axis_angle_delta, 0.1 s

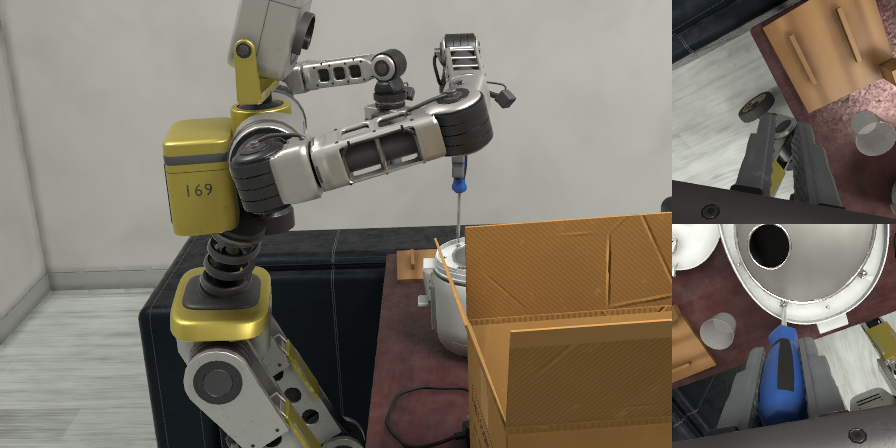R 381 40 322, -2 2 -100, -28 -96 -1, 24. L 291 391 243, -1 0 -100, 69 -73 0, 15. Base. Camera 128 -1618 817, 1 94 -33, 100 -4 -7

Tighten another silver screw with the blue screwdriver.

right position: 0.0 0.1 0.0; rotation: 0.02 -0.01 1.00 28.5; gripper: 0.0
left position: 0.0 0.0 0.0
base: 0.0 0.0 0.0
